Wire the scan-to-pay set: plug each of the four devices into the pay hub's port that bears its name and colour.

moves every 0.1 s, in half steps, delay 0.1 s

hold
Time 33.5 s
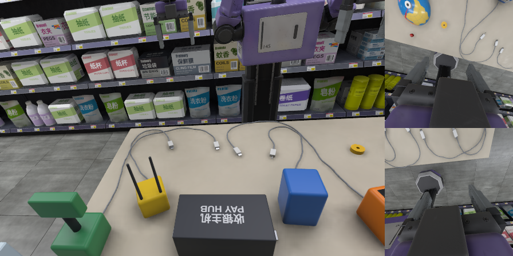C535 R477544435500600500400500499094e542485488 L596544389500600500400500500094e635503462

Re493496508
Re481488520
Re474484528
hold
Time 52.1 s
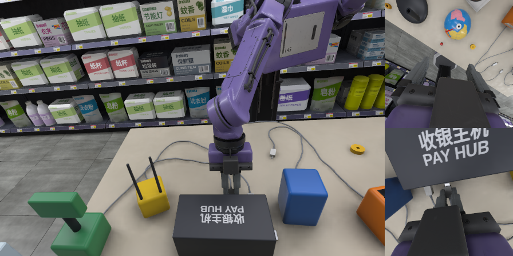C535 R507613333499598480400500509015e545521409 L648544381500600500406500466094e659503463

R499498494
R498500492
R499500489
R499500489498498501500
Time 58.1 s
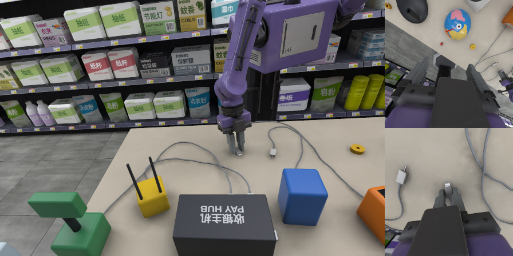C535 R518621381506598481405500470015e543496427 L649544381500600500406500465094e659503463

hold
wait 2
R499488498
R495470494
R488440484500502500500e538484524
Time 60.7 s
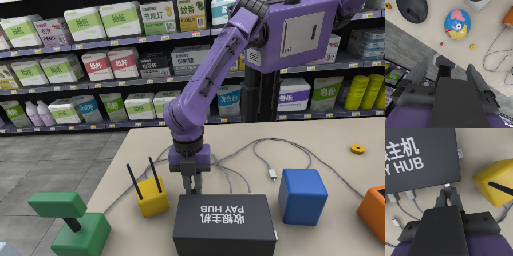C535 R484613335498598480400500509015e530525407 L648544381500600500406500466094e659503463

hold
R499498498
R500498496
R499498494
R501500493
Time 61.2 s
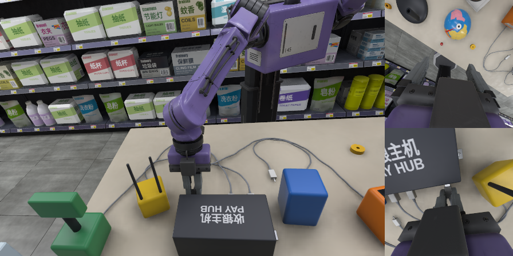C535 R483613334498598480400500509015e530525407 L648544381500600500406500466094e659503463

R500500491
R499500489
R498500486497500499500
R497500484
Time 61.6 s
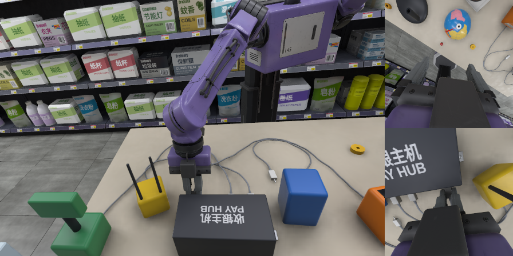C535 R484613333498598481400500509015e529526407 L648544381500600500406500466094e659503463

R497500479496500500500
R497500475
R496500469494500501500
R496500464492500502500
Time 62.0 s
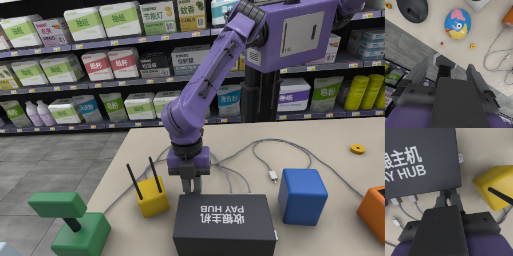C535 R483613332499598481400500508015e528529406 L649543382500600500406500466094e659503463

R496500464
hold
R499500479492502502500
R497500490494502501500
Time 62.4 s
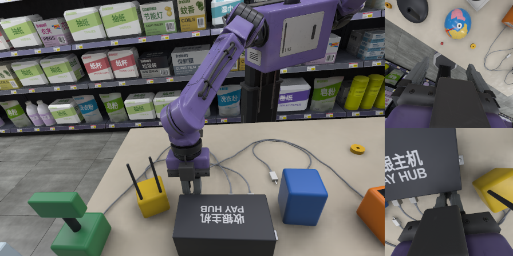C535 R483613331499598481400500507015e526531406 L649543382500600500406500466094e659503463

R499500498496502502500
R501500502500502500500
hold
R503500501500500500500
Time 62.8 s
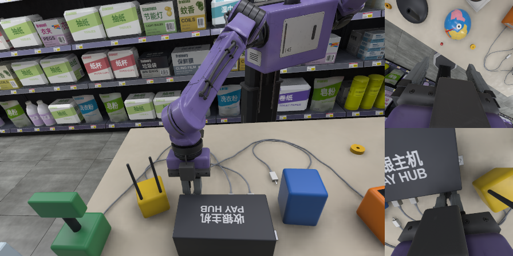C535 R483613331498598480400500509015e528528406 L648544381500600500406500465094e659503463

hold
hold
R501500502 L500500500
R501500502500500500514
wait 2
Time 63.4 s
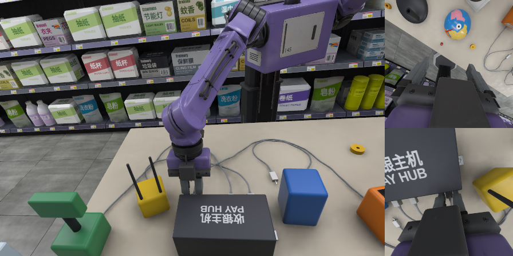C535 R483613331498598480400500509029e528528406 L648544381500600500406500465094e659503463

R502498499
hold
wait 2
R500488504
R503472507
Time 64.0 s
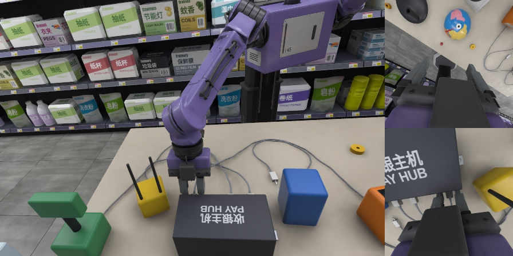C535 R483613331498598480400500509029e528528407 L648544381500600500406500465094e659503463

R519450515500498500500e526460512
R543438524500496500500e544442519
R576454534500494500500e568436525
R605476538500492500500e581438530
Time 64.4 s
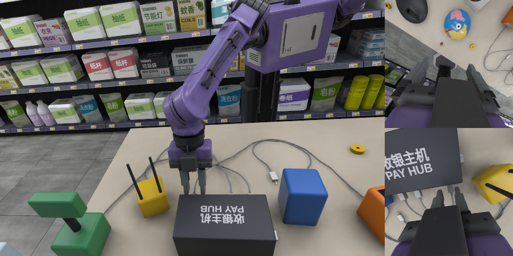C535 R486606333498598480400500508029e532522408 L648544381500600500406500466094e659503463

R625498542502490499500e588448531 L503500501
R628502540502490499500e590456534
R631506541502490499500
R631506541502490499500
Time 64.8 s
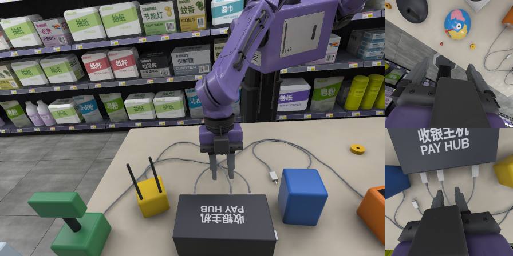C535 R505603340499598480400500503029e547512414 L648544381500600500406500465094e659503463

R628512540502490499500
R619516540500492500500e574486538
R599524534
R575528526
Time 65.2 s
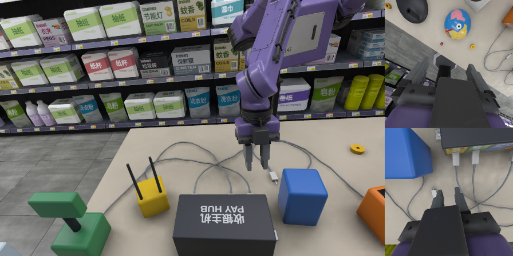C535 R528605347500598480400500497029e560507421 L648544381500600500406500465094e659503463

R547522515
R527514509
R511506504
hold
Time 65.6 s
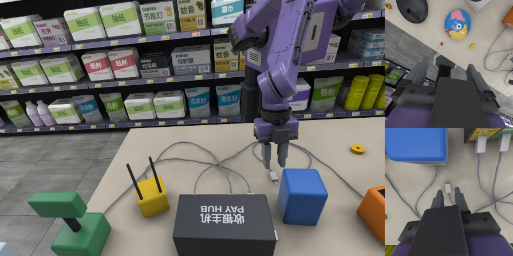C535 R538609350500598480400500496029e567507424 L648544381500600500406500466094e659503463

hold
hold
hold
R501514502
R502528504
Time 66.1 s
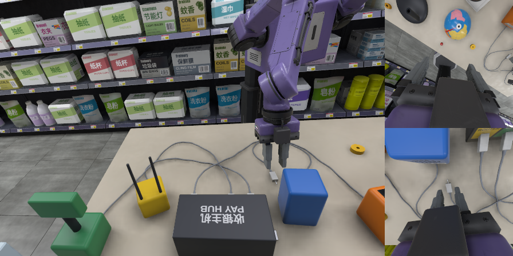C535 R539609350501598480400500496029e567507424 L648544381500600500406500466094e659503463

R504550503
R503558501
R503550501
R501534502
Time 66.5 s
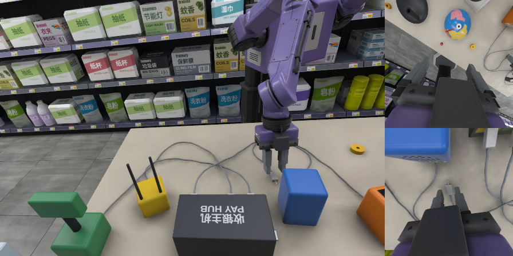C535 R539616351501598480400500496029e566510421 L648544381500600500406500465094e659503463

hold
hold
R500500500
R500500500500500500471
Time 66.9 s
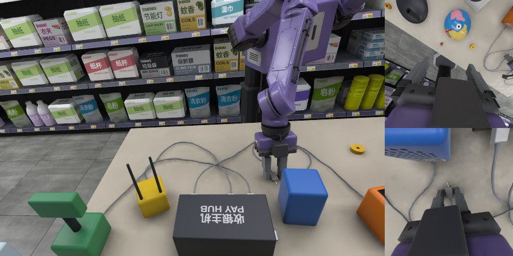C535 R539621351501598480400500496029e566512419 L648544381500600500406500465094e659503463

hold
hold
hold
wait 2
R497488499e506500504
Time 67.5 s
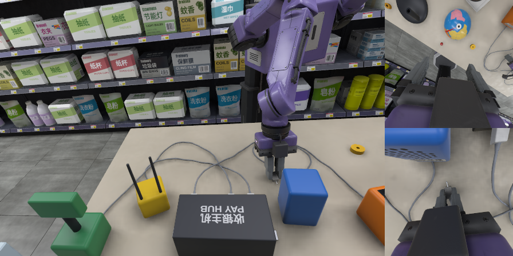C535 R539621351501598480400500496015e566512419 L648544381500600500406500466094e659503463

R495472498
R489444496
R481424493
R452426488500504500500
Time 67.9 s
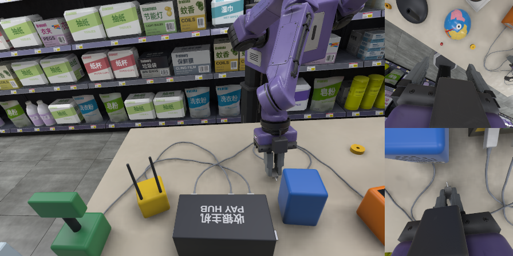C535 R538615350501598480400500496015e566511421 L648544381500600500406500465094e659503463

R418444482502506499500e461486492
R389476478502510499500e444504471
R377498475500510500500e433516461
R374512474500510500500e427524460
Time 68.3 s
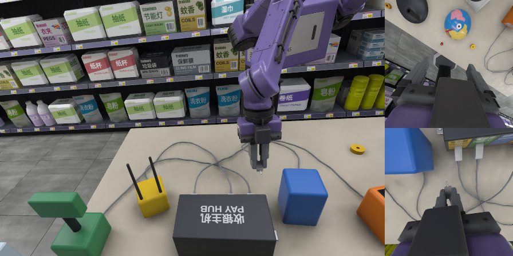C535 R524606347501598480400501500015e561507421 L648544381500600500406500466094e659503463

R376512473498510501500
R383514470498510501500
R396518464499510503500
R426522458
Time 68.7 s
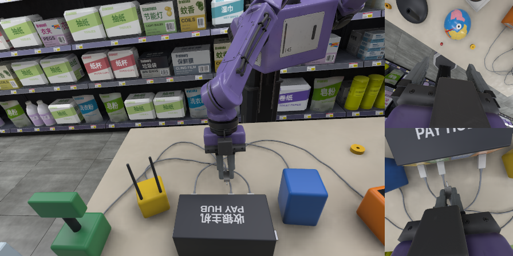C535 R503608342499598480400501506015e547512414 L648544381500600500406500465094e659503463

R459524456
R487520464
R499512479
R502504490
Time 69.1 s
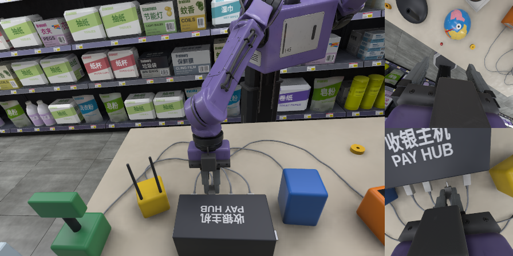C535 R495612335498598481400500508015e539520409 L648544381500600500406500466094e659503463

hold
hold
hold
hold
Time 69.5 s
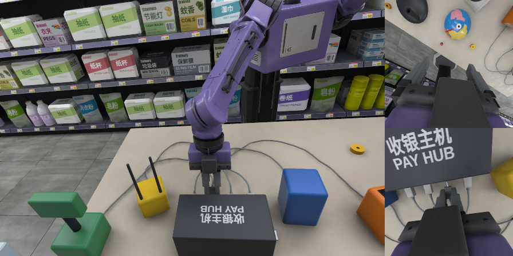C535 R495613335498598480400500508015e538522408 L648544381500600500406500465094e659503463

hold
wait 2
R500500496499500498500
R500500491
R500502487
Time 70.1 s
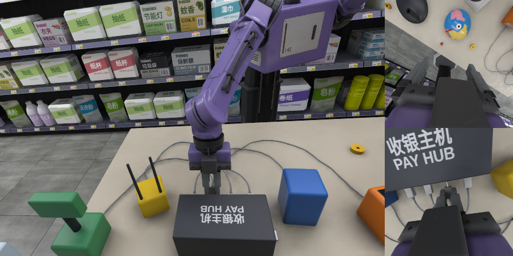C535 R495613334498598480400500508015e538522408 L648544381500600500406500466094e659503463

R500500487
R500500487498502501500
R499498485
R500500482496500500500
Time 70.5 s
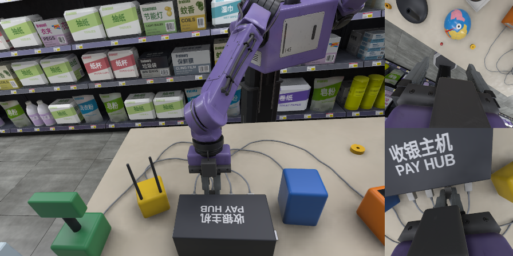C535 R495613332499598480400500509015e537523407 L648544381500600500406500466094e659503463

R499500479
R499500476
R499500474
R497500470
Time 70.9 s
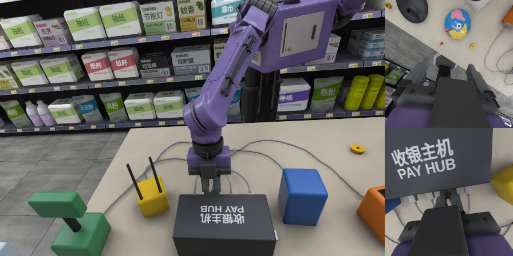C535 R495613331499598480400501508015e536525407 L648543382500600500406500466094e659503463

R497500466492502502500
R497500466
R497500470492502502500
R498500483494500501500
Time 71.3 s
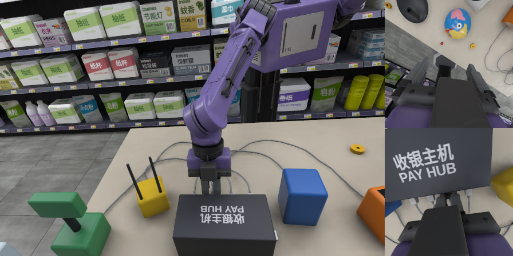C535 R495613330499598480400501509015e535527406 L648543382500600500406500466094e659503463

R498500492496500502500e511496499
R499500498498500501500
R501500502
R501500502500500500500
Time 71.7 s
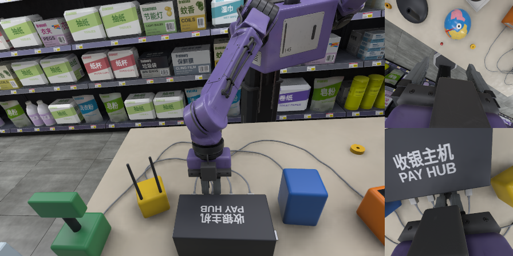C535 R495613330499598480400500509015e536526406 L648543381500600500406500465094e659503463

hold
R503500501
hold
R501500502 L500500500
R501500502500500500514
hold
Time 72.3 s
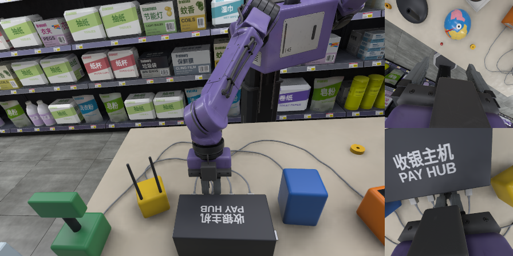C535 R495613330498598480400500509015e537526406 L648544381500600500406500465094e659503463

R503500501 L503500501
hold
R501498502
R499486503
R501468506
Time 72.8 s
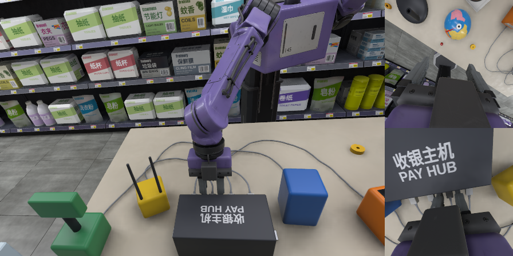C535 R495613330498598480400500509029e537526406 L648544381500600500406500465094e659503463

R502438514
R504412527
R504394549
R504392569e532412553
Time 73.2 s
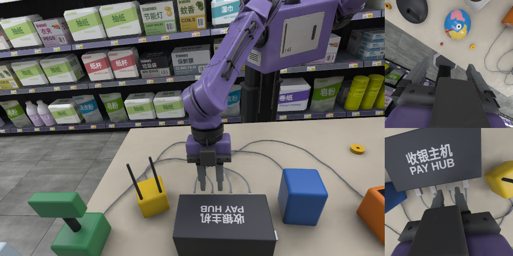C535 R495602333498598479400500509029e538519409 L648544381500600500406500466094e659503463

R506398581e538414560
R507408579502500499540e536426560
R505430562502500499540
R503454543502500499540
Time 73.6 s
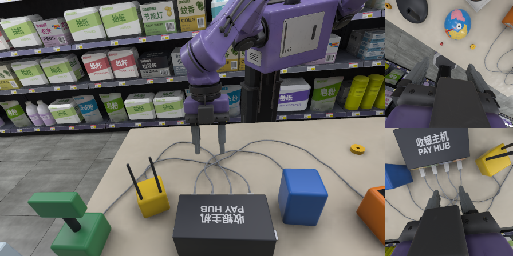C535 R496584346498598479400500509063e544504419 L649544381500600500406500466094e659503463

R501478521502500499525
hold
hold
hold
